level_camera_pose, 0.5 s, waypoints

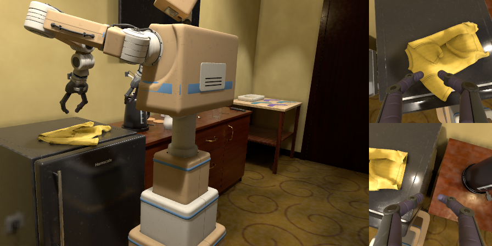R -290 240 1540, -43 89 17, 35 -1 94, 29, tips 0 -23 146, 0 23 147. L -472 243 1216, -32 90 30, 68 0 74, 27, tips 0 23 145, 0 -21 145. Base. Camera 1232, 1 22 98, 100 -5 0
R428560635457589517535499594029t500500500i500500500 L382561554468590530568500574027t500500500i500500500 B500500500

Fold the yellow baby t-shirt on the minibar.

R416572619458590491476499597027t500501500i500499500 L400575547477596518562500579030t500501501i500498502
